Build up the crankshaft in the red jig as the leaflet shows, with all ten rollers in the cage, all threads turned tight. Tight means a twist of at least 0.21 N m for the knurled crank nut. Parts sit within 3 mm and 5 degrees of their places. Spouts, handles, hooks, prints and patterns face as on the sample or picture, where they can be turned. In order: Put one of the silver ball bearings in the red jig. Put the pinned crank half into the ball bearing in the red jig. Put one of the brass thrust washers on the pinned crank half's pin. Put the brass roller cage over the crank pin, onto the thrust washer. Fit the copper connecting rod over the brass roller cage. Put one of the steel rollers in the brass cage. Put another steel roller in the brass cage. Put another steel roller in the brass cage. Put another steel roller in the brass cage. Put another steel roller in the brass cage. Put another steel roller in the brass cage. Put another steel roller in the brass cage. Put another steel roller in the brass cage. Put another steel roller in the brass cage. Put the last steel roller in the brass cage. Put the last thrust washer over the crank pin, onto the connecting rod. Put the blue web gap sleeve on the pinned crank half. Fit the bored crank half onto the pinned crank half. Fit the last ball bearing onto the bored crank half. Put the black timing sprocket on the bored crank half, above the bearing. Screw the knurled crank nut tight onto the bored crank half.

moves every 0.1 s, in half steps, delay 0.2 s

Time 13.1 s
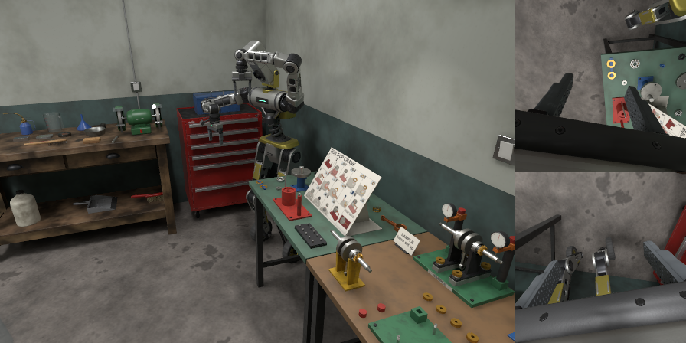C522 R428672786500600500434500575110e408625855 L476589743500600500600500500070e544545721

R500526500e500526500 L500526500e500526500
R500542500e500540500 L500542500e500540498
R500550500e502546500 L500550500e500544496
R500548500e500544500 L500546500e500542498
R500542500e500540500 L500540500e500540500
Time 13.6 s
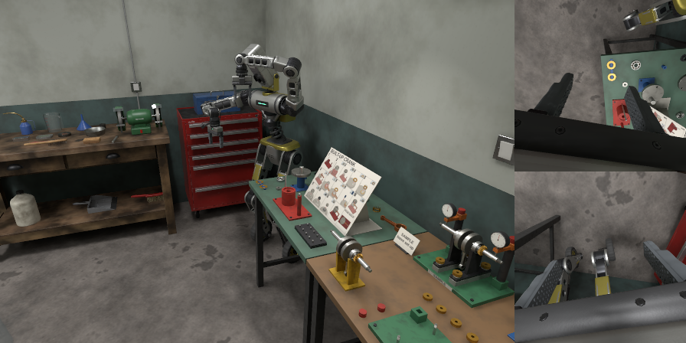C522 R428680786500600500434500575110e408633855 L476597743500600500600500500070e544552720

R500538500e500538500 L500540500e500540500
R500538500e500538500 L500538500e500540500
R500532500e500538500 L500532500e500538502
R500520500e498528500 L500520500e499530506
R500506500 L500506500
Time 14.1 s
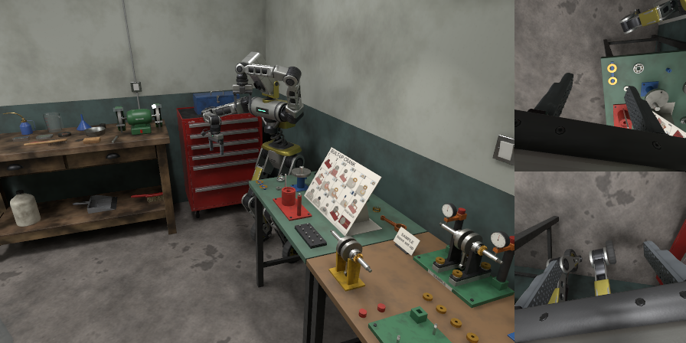C522 R428691786500600500434500575110e408644855 L476608743500600500600500500070e544563720

hold
hold
hold
hold
L503502488498498504500
L509504473495496507500
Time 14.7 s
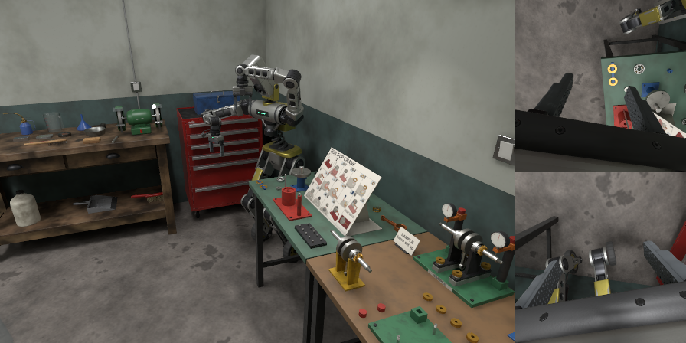C522 R428692786500600500434500575110e408646855 L476609743500600500600500500070e544565721

L517504446490494515500e544518469
L524506424487492523500e562532455
L529506411484492528500e573548447
L532506403482490530500e577556449
L533506401482488528500e574564453
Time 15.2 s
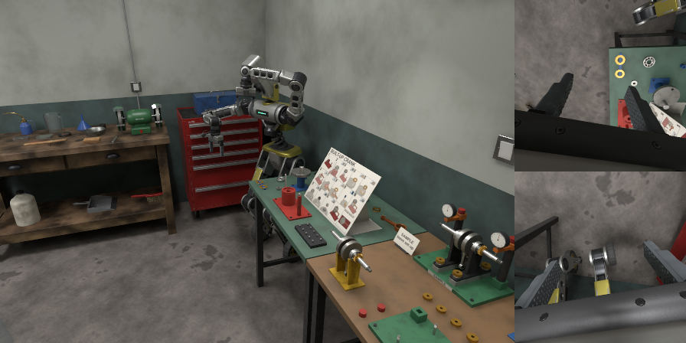C522 R428692786500600500434500575110e408645855 L480610729486599492599514504070e558572712

L533506401480488528500e570572458
L533504401480488528500e570572471
L533504401480490528500
L533504401480490530500
L535504402482488528500
